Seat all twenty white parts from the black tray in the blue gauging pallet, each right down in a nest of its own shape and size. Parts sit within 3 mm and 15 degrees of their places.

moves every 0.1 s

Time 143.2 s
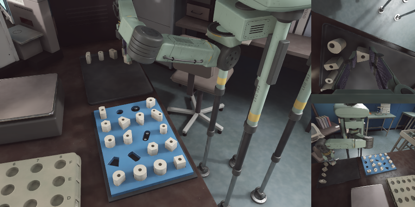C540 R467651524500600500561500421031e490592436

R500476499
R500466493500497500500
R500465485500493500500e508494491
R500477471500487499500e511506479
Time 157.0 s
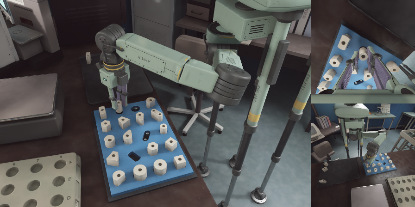C540 R465645429500600500568500574022e547600393

hold
R500500500
R500502500
R500504499
R500505499
R500505500
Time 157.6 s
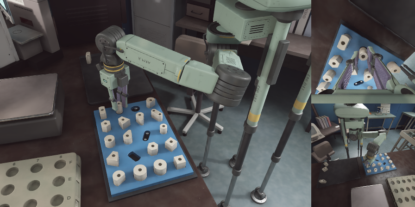C540 R465646429500600500568500574022e547601393

R500505500
R500505500
R500505500
R500505500
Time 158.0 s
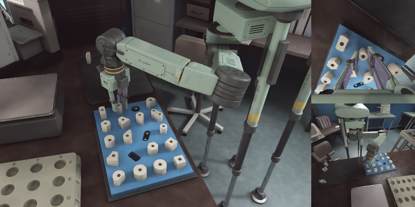C540 R465648429500600500568500574022e547602393

R500505500
R500504500
hold
hold
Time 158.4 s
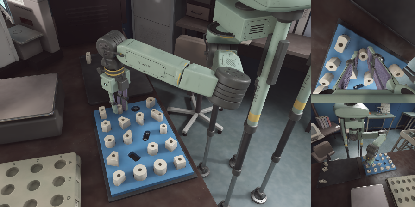C540 R465650429500600500568500574022e547603393

hold
R500501500500500500510
R500501500500500500509
hold
hold
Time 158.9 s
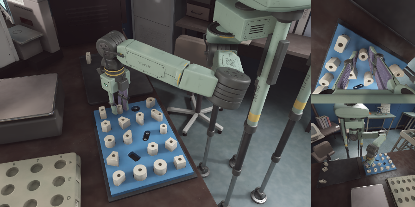C540 R465650429500600500568500574031e547603393

hold
hold
R500493500
R500481500
R500474504
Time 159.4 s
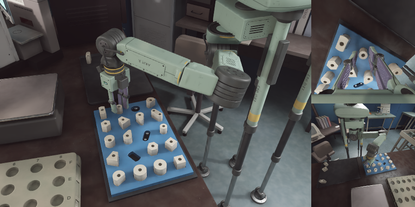C540 R465647429500600500568500574031e547601393

R498476510
R496484521
R493493534
R492499546
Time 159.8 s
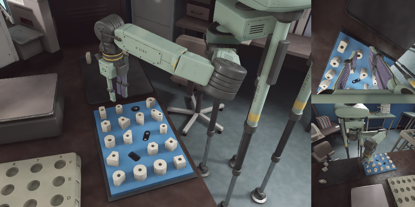C540 R464639437500600500568500574031e543596396

R490501552
R490500553
R490499556
R490500555
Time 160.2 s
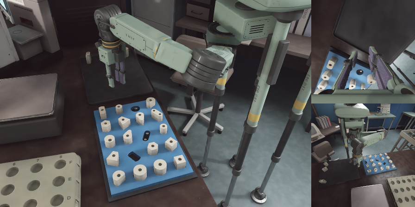C540 R460640459500600500568500574031e529592402

R490500555
R490500555
R490499556e461494528
R490500555e457507528
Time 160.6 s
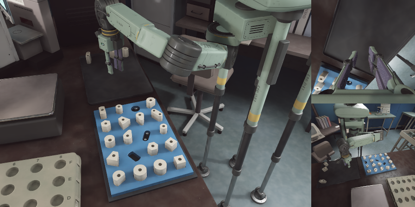C540 R456639482500600500568500574031e514588412

R490501555e457510531
R490501554501499500500
R490500554
R490499555500500500500
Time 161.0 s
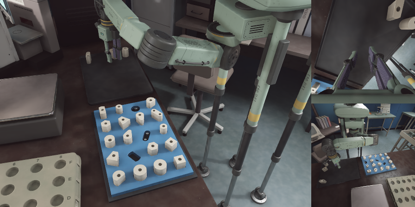C540 R452640504500600500567500574031e498589427

R490500555
R490500554
R491500551
R492502545
